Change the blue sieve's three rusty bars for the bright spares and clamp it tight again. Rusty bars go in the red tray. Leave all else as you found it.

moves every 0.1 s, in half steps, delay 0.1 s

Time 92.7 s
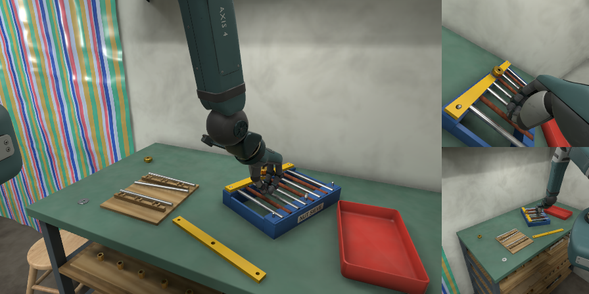C521 R526584393507599511580488559000t516542622i523555624m506555623e480451350

R496520505
R499516502
hold
hold
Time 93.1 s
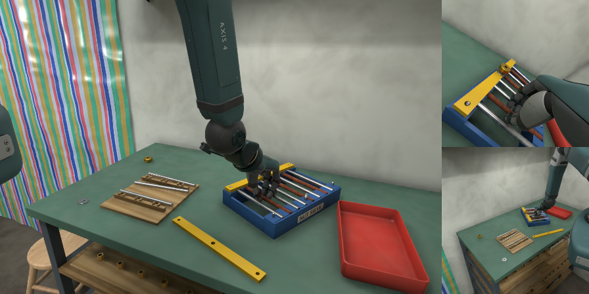C521 R525588394507599511579488560009t515535625i524559626m506559625e481455351

Rt500507499i500494499m500495500
Ri500494500
Rt500502500i500496500m501500500
Rt501512496i498496498m500497497
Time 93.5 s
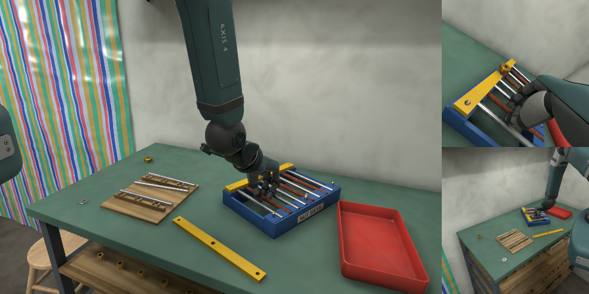C521 R525588394507599511579488560006t515536625i525557626m506557626e481455351

Rt502521492i497492496m499492495
Rt503528488i497488494m499488494
hold
R500496500i498487494m499488494
